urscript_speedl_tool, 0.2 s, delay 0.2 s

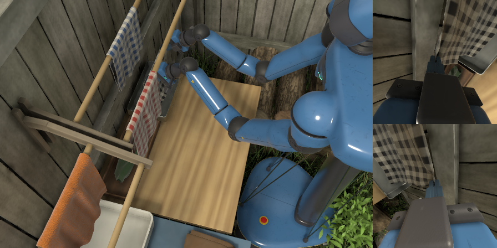R -162 1186 1165, -78 58 22, -56 -81 16, 2. L -216 1185 978, -78 58 22, 56 81 -16, 2. Base. Camera 1423, -4 85 53, 100 5 0

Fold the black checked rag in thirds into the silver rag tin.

speedl(in_tool([0.000, 0.000, 0.000, 0.00, 0.00, 0.00]), a=5) # right
rq_move(250) # right
speedl(in_tool([0.000, 0.000, 0.000, 0.00, 0.00, 0.00]), a=5) # left
rq_move(250) # left
set_base([0.000, 0.000, 0.00])
